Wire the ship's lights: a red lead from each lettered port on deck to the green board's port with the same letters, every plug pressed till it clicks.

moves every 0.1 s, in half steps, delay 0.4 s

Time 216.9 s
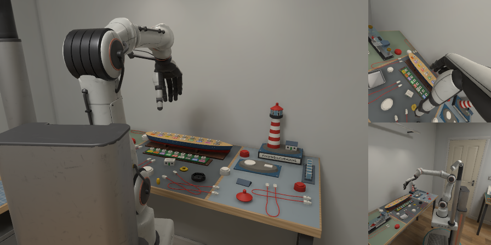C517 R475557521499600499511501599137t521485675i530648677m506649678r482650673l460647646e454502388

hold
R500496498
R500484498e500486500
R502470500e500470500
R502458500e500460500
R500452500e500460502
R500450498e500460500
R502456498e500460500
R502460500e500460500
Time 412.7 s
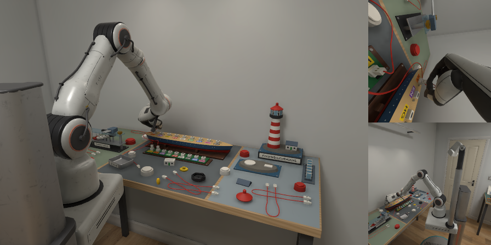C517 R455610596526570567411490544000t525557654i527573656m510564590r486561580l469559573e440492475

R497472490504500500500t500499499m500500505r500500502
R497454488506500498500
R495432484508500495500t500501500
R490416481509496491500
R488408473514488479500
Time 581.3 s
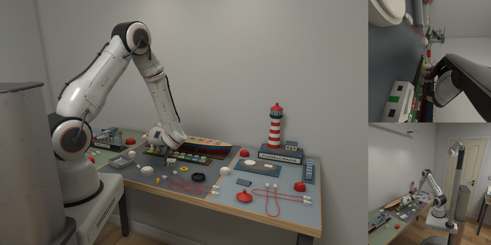C517 R472623556525559577412480544000t525552653i526578656m509564589r486561580l469559572e458493464

R498502498
hold
hold
R500504498
hold
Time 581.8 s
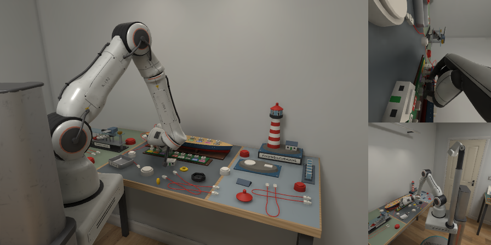C517 R472623556525559577412480544000t525552653i526578656m509564589r486561580l469559572e458493464

R500506498
hold
hold
R498502498
R498500498
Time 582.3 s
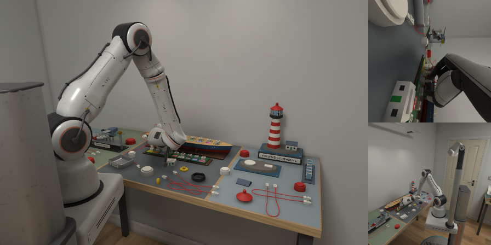C517 R472623556525559577412480544000t525552653i526578656m509564589r486561580l469559572e458493464

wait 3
R498500498
hold
R496502498
hold
R498504498
R498506498
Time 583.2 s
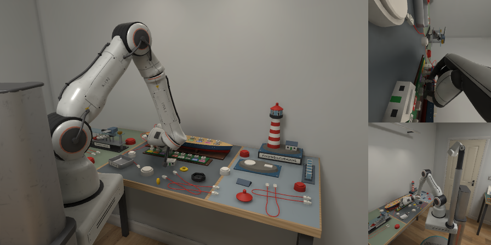C517 R472623556525559577412480544000t525552653i526578656m509564589r486561580l469559572e458493464

R498508498
R498510498
R498512498
hold
R498512498
hold
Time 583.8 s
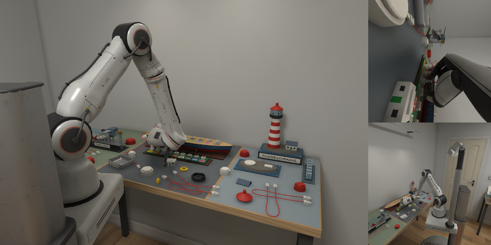C517 R472624556525559577412480544000t524552653i526578656m509564589r486561580l469559572e458494465

hold
R498506498
R498502498500500500500
R498500498
R500500500
hold
R498500500
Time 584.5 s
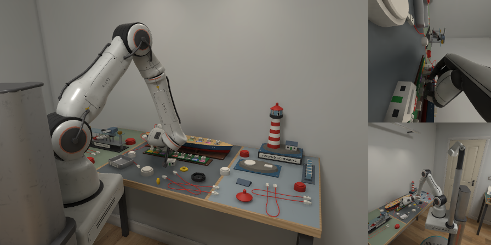C517 R472624556525559577413479544000t524552653i526579656m509564589r486561580l469559572e458494465

R498502500
R498502502
R498504500
hold
R498506498
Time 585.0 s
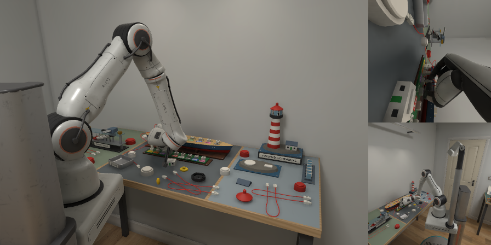C517 R472623556525559577413479544000t525552653i526578656m509564589r486561580l469559572e458494465

R498510498
R498512498
R498512498
hold
R498512498
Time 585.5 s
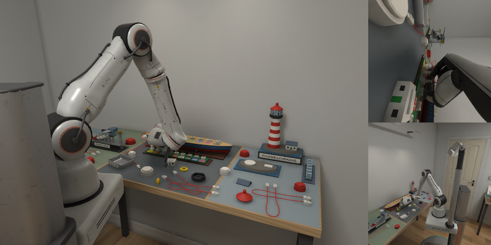C517 R472624556525559577412479544000t524552653i526578656m509564589r486561580l469559572e458494465

hold
hold
R498506498
R498502496
R498500496
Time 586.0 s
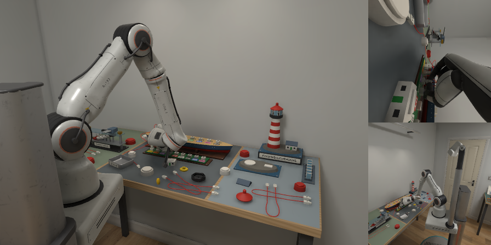C517 R472624556524558577413479544000t524553653i526579656m509564589r486561580l469559572e459494465

hold
R500502494
hold
R500502494
hold
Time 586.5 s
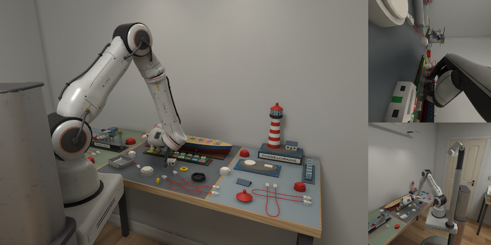C517 R472624556525559577413479544000t524552653i526578656m509564589r486561580l469559572e458494465

hold
R498506496
R498508496
R498510496
R498512498
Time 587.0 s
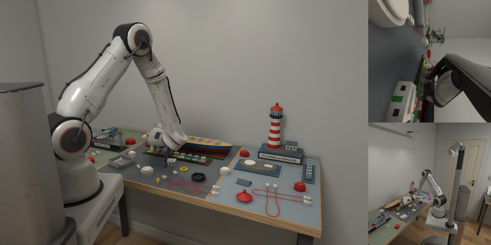C517 R472624556525559577413479544000t524553653i526579656m509564589r486561580l469559572e458494464

R498514498
hold
hold
R500506498
R500502498
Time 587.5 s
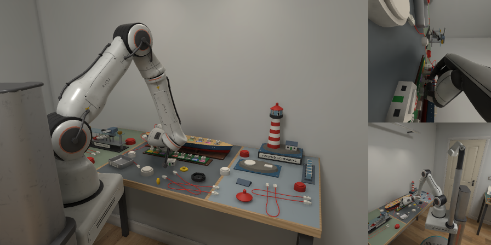C517 R472624556525558577413479544000t524553653i526579656m509564589r486561580l469559572e459494465

R498500500
hold
hold
R496502498502500500500
hold
hold
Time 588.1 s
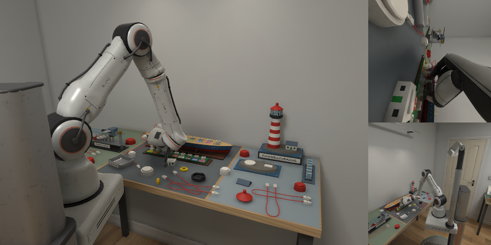C517 R472624556525559577413479544000t524552653i526579656m509564589r486561580l469559572e458494464

R496504500
hold
R498506498
R498510498
R498512498
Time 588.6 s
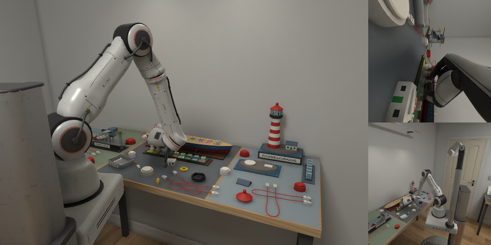C517 R472624556525558578413479544000t524552653i526579656m509564589r486561580l469559572e459494465

R498512498
hold
hold
R498506498t504522489i505478487m500500501r499500500l500500501
R498502498t502512495i502489494m500500503r500498505l501499502
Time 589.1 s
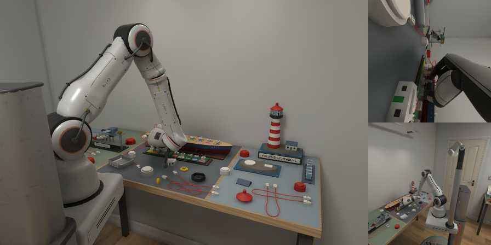C517 R472624556524558578413478543000t524553653i526579656m509564589r486561580l469559572e459494465

R498500498t501501500i500501499m499499508r500495508l501498506
Rt500497501i499505500m499498509r500498507l501497507
R498498498t500497501i499505500m500499506r500499504
R498494498t500497501i499504501m500500503r500500503
R498490498m500500503r500500503l500500502
R500490498t500500501m500500503r500500503l501500502
Rt500501500i500499500m500500503r500500503l501500502
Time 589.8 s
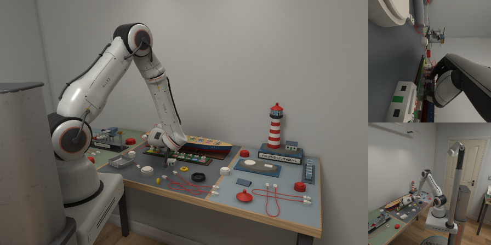C517 R472624556525558577413479544000t524551654i526582656m509562597r486557587l469557578e459494465

Rm500500503r500500503l501500502
R500498500m500500503l500500502
Rm500500503
Ri500499500
Rt500504500i501495500
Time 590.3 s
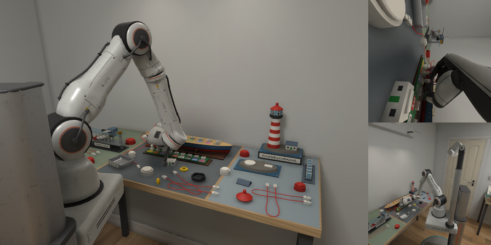C517 R472622556525558577413479544004t524549655i525586657m509562602r486557592l470556582e458493464

hold
Rt500504500i501494500
Rt500503500i500494500
Rt500503500i500494500
Rt500504500i501494499
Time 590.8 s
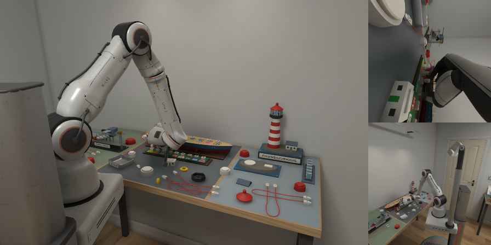C517 R472622556525558578413479544001t524551655i525584657m509561605r486557594l469556584e458493464

Rt500504500i501494499
Rt500504499i501495498
Rt500502498i500497498
Rt502510495i502491494m500500497r500500497l501500498
Rt502513493i502488493m500499495r500500496l501501496
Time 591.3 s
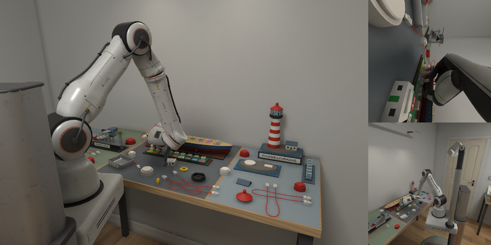C517 R472622556525558578413479544000t524556655i526575658m509561605r486557594l469556584e458493464

Rr500500496
Rm500500495r500500496l501501496
Rt502514492i497489493m500500495r500500496l501501497
Rt503517491i497487492m500500496r500501496l500501497
Rt504520489i499483489m500500496r500501496l500501497
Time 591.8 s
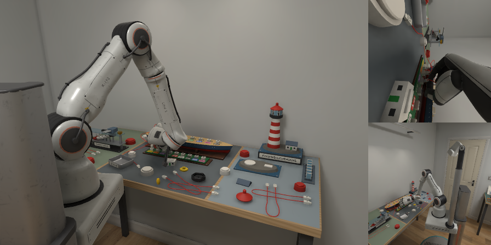C517 R472622556525558578413479544000t524558655i530572656m509561602r486557591l470556582e458493464

Rt505522487i503480486m500500496r500501496l500501497
Rt506525485i505478484m500500496r500501496l500501497
Rt506526484i505477483m500501497r500501496l500501497
Rt507526484m500502498r499501497
Rm500502498r499502498l500500499
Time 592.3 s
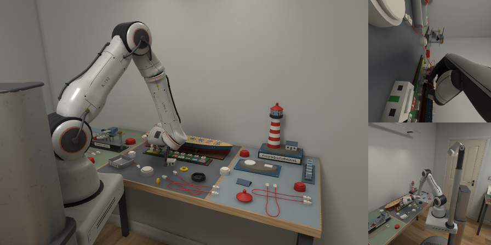C517 R472622556525558577413479544000t522558655i527572656m509561595r486558585l470558576e458493464

Rm500502498
Rr500502499
hold
hold
hold
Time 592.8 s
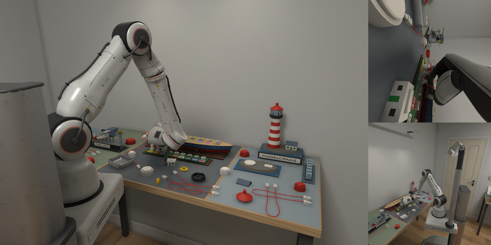C517 R472622556525558578413479544000t522559654i527572656m509563590r486560580l469560572e458493464

hold
hold
hold
hold
hold
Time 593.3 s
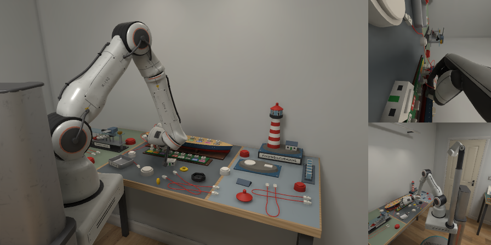C517 R472622556525558578413479544000t522559654i527572656m509564589r486561579l469559572e458493464

hold
hold
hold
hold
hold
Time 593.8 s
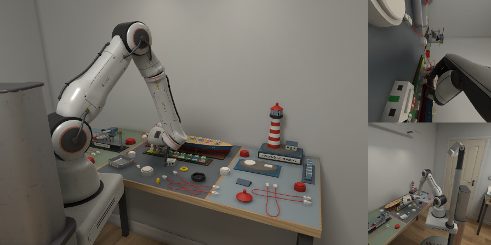C517 R472622556525558578413479544000t522559654i527572656m509564589r486561579l469559572e458493464

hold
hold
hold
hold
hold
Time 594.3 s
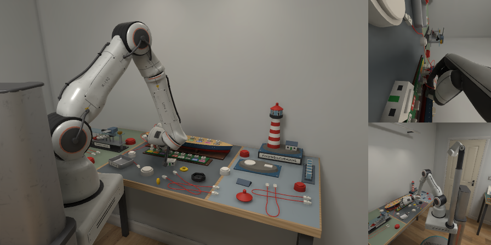C517 R472622556525558578413479544000t522559654i527572656m509564589r486561579l469559572e458493464

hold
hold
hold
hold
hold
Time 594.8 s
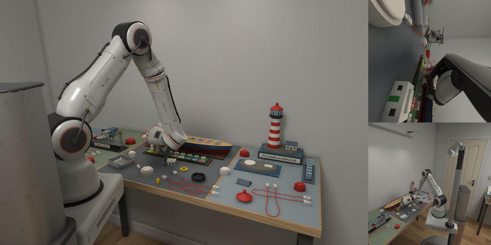C517 R472622556525558578413479544000t522559654i527572656m509564589r486561579l469559572e458493464

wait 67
R500490498
R500484498
R498478498
R498476496
R495478488494498506500
R490484481491496517500
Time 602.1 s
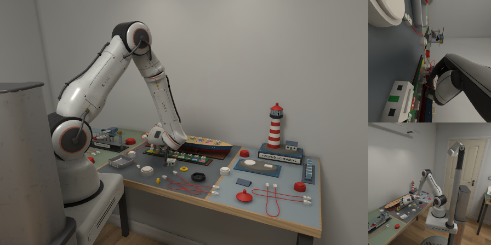C517 R472622556525558578413479544000t522559654i527572656m509564589r486561579l469559572e458493464

R490486481486490525500
R495488484478484532500
R497490488468480533500
R497492488460478529500
R495492490454478524500
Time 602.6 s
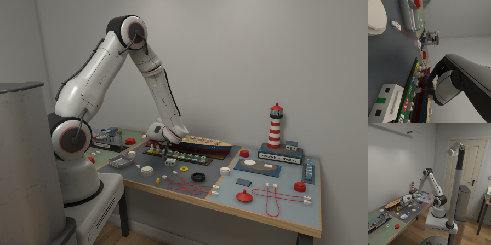C517 R470616554520562576413475543000t522559654i527572656m509564589r486561579l469559572e455489460

R493494492449476516500
R494496494446478506500
R492496495444482498500
R488496495443486490500
R485498493445490486500
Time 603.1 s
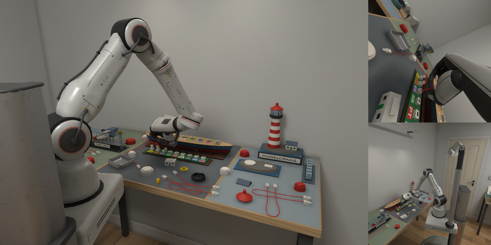C517 R467615549487584553415463538000t522559654i527572656m509564589r486561579l469559572e458491461

R483500491448494482500
R481504485454496481500
R478506474469498490500
R475508466484500499500
R479508467492500503500
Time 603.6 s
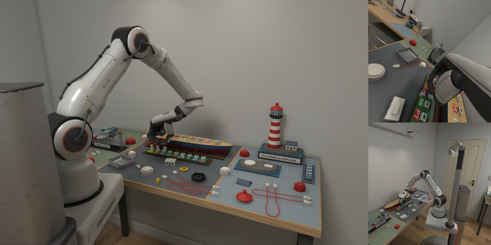C517 R464616545484599502409484537000t522559654i527572656m509564589r486561579l469559572e455496470

R486506477496500504500
R491502487
hold
hold
hold
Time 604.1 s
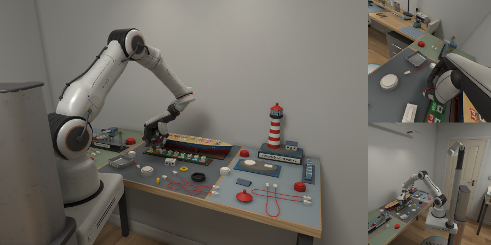C517 R459618537491596475407501537000t522559654i527572656m509564589r486561579l469559572e451497474

hold
hold
hold
hold
hold
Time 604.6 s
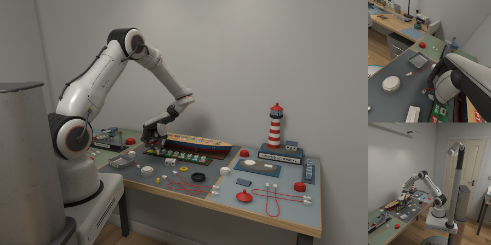C517 R458618535490596475407500537000t522559654i527572656m509564589r486561579l469559572e451497474

hold
hold
hold
hold
hold
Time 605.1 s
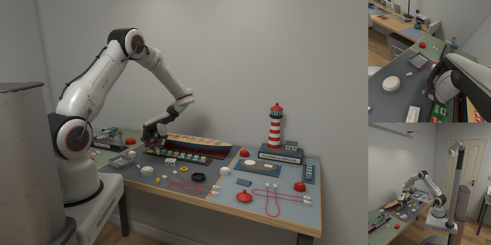C517 R458618535489596475407500537000t522559654i527572656m509564589r486561579l469559572e451497474

hold
hold
hold
hold
hold
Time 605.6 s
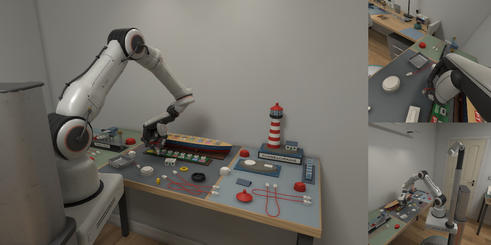C517 R458618535489596475407500537000t522559654i527572656m509564589r486561579l469559572e451497474

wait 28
R487506489
R472512478
R463520469
R461526469
R468530474
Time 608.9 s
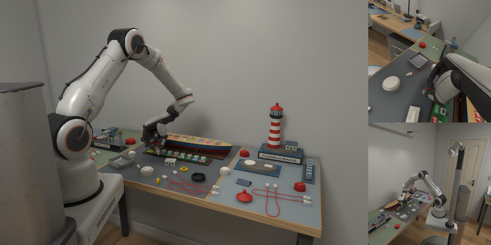C517 R458618535489596475407500537000t522559654i527572656m509564589r486561579l469559572e451497474

R479528482
R492522495500500500500
R500514506
R509510517
R512508523
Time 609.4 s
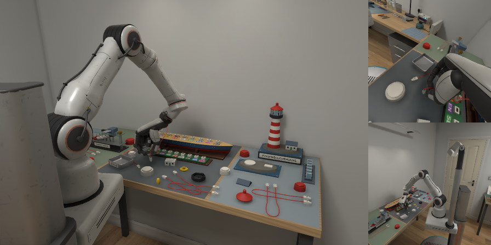C517 R449625529490596475407500537000t522559654i527572656m509564589r486561579l469559572e448494473

R512506527
R514506529
R514508527
R512506523
R507502513
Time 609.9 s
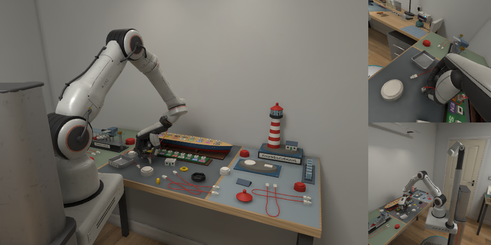C517 R450629531490596474407500537000t522559654i527572656m509564589r486561579l469559572e450498476

R502500504
hold
hold
hold
hold
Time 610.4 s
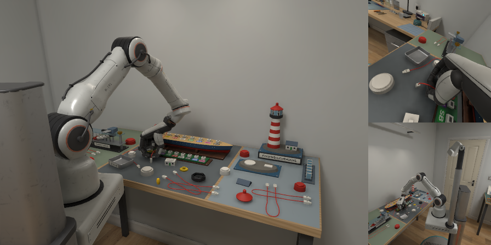C517 R453631538489596474407500537000t522559654i527572656m509564589r486561579l469559572e452503480

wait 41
Rt506524487i504479486m500500501r499500500
Rt504507504i500496504m500498504r500499502l501499502
Rt497479518i496525519m500498513r500497509l501497508
Rt499462519i495539518m500499509r500497512
Rt499456515i496538512m500500505r500498510
Rt498458508i496538507m499500503r500499506l500500502
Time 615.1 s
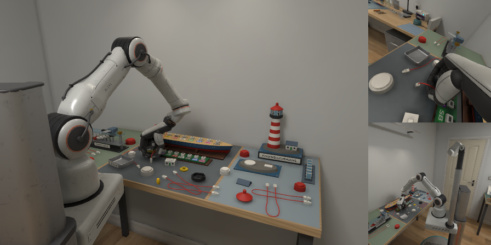C517 R454631538490596475407500537000t522559655i527572657m509564589r485561579l469559572e452503480

Rt496462503i497533503m499500506l500500502
Rt499466501i497528502l501500502
R497528490t497477498i498525500l501500502
Rt498499500i499506501l501499502
R489524493t499525500i501484498m500500496r500501497l501500499
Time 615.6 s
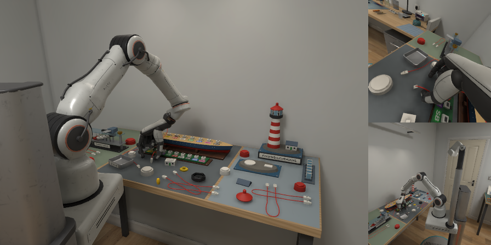C517 R454628539490596475407500537037t525527676i522608677m509562601r486557593l469556581e451502479

R489522491t500543498i503461494r500500496l501501496
R491518491t501554493i505451489m501500495r500500496
R491514493t500544493i504467484m501500495r500500496l501501497
R490506495t496483502i497533506m500500503r500500503l500499502
R494496494t495460506i496540511m500499505r500500503l500499502
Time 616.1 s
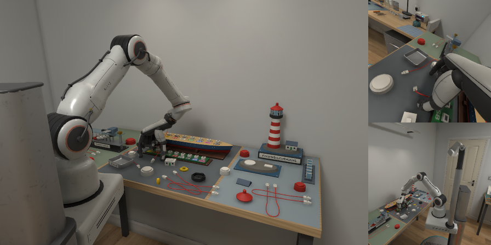C517 R454628539489596476407499537059t524508676i522614678m508562603r486557592l470556582e452502479

R498494494t495453505i497531508r500500503l500499502
R498500494t496470499i499515501m500500503r500500502l500500503
R498498496t498484498i499511501
R498496496t501507500i500510501
R498494498t502515501i500503500l501500501
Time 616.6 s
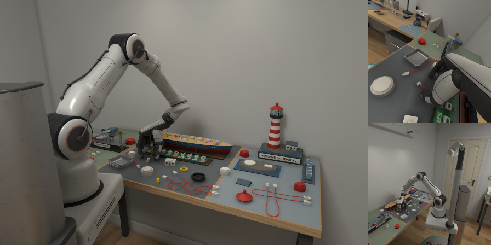C517 R453627538491596475407501537044t522520677i522608677m509561603r486557592l470556581e450501478

Rt502515501i500497500
hold
R500498498i500497500
hold
hold
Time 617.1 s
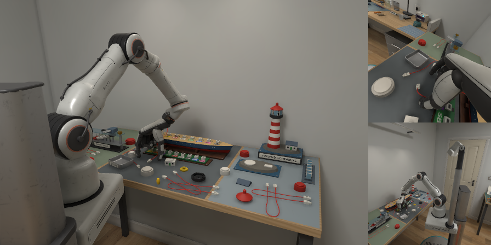C517 R452627538490596475407500537059t521511677i521621678m509562606r486557594l470556584e450500478

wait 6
R502496498
R506490498
R510484497
R510478495
R510468495
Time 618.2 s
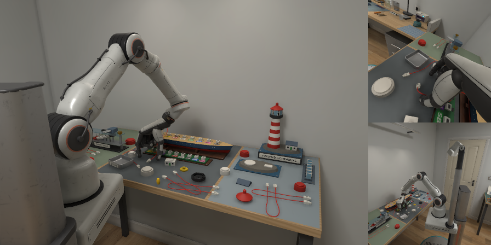C517 R452627538490596475407500537052t521516677i521617678m509562606r486557594l470556584e450500478

R510460495
R506458494
R499460490
R497466490
R497474490
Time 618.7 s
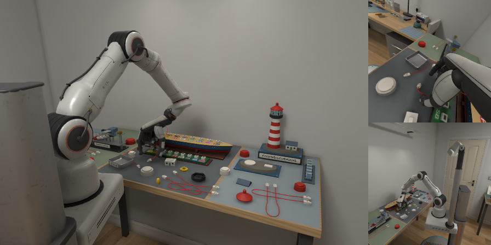C517 R455622537490596475407500537052t521516677i521617678m509562606r486557594l470556584e450498476

R498486494
R498496496
hold
hold
hold
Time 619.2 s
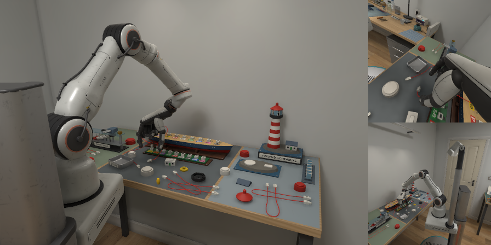C517 R455612535490596475407500537052t521516677i521617678m509562606r486557594l470556584e448493472

hold
hold
hold
hold
hold
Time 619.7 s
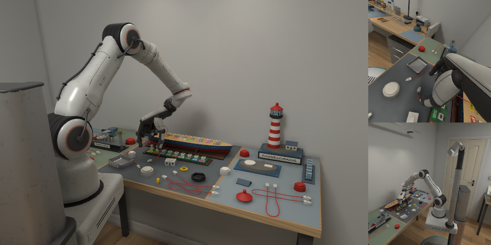C517 R455612535490596475407500537052t521516677i521617678m509562606r486557594l470556584e448493472

hold
hold
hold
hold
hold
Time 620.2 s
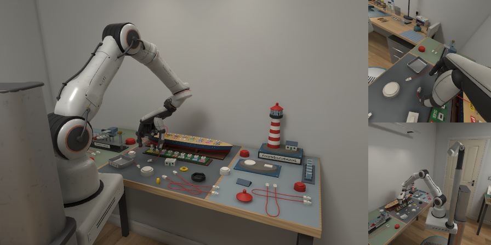C517 R455612535490596475407500537052t521516677i521617678m509562606r486557594l470556584e448493472

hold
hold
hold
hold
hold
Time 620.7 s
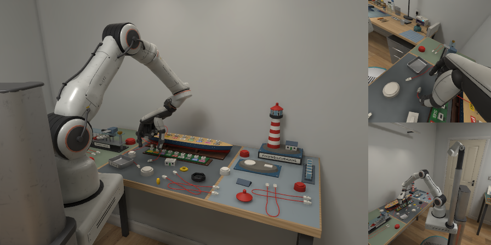C517 R455612535490596475407500537052t521516677i521617678m509562606r486557594l470556584e448493472

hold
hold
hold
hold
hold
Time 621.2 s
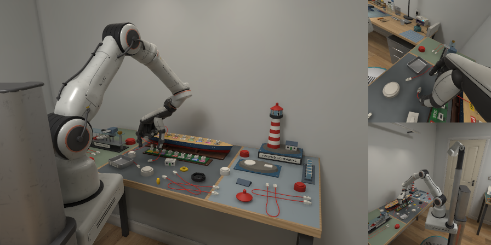C517 R455612535490596475407500537052t521516677i521617678m509562606r486557594l470556584e448493472

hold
R500486496502508500500t500501500i500498500
R502476496504518500500t500505498i500493494
R505478492506532502500t500509491i500488485
R507486489504544502500t501512483i502488480
